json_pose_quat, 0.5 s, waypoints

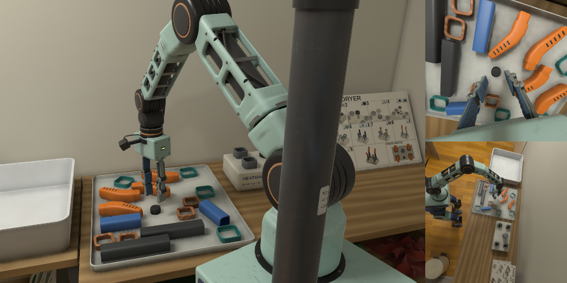R 588 8 75, 0 0 -100, 98 21 0, 48. Base. Camera -317 415 608, 77 -52 -35, -56 -83 1
{"arm": {"position": [0.588, 0.008, 0.075], "rotation": [0.001, 0.629, 0.778, 0.000], "gripper": 0.048}, "base": [0.000, 0.000, 0.000]}

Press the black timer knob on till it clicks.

{"arm": {"position": [0.588, 0.008, 0.028]}}
